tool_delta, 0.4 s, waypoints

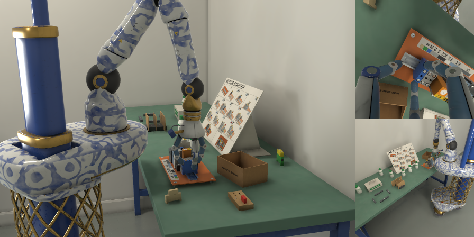R 34 449 1221, -4 100 0, -22 -1 98, 53, tips 0 -39 147, 28 16 146, -29 16 146. Base. Camera 516, -1 24 97, 100 2 0

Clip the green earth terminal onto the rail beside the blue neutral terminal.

R500500480500500500505t500500500i505503500m496503500 B500500500
